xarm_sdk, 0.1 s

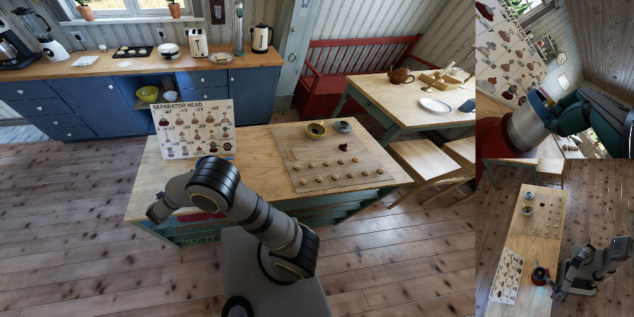R 391 251 142, 49 -43 -76, 60 -46 65, 0, tips 12 32 104, 17 45 106, 4 45 106. Base. Head -8 52. Camera 14 149 725, 61 -9 -79, -15 -99 0
arm.set_servo_cartesian([390.5, 251.3, 141.7, 139.2, 2.0, 50.9])
arm.set_gripper_position(2)
arm.move_thumb(12.5, 32.5, 103.9)
arm.move_index(17.4, 45.1, 105.5)
arm.move_middle(3.9, 45.4, 105.6)
base.move(0.0, 0.0, 0.0)
head.move(-8.5, 52.0)

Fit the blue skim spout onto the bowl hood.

arm.set_servo_cartesian([389.9, 251.2, 136.2, 139.3, 2.0, 50.9])
arm.set_gripper_position(0)
arm.move_thumb(13.6, 41.3, 101.2)
arm.move_index(17.0, 38.4, 103.1)
arm.move_middle(4.1, 41.0, 103.3)
base.move(0.0, 0.2, 0.0)
